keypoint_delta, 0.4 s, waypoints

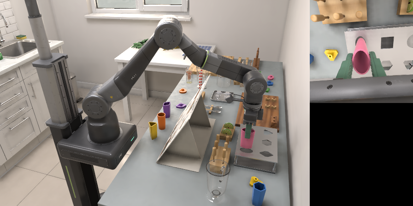R 342 681 900, 0 100 0, 35 0 94, 32. Base. Camera 1685, -3 50 87, 100 6 0

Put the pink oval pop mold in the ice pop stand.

R502518497510501529489501470 B500500500
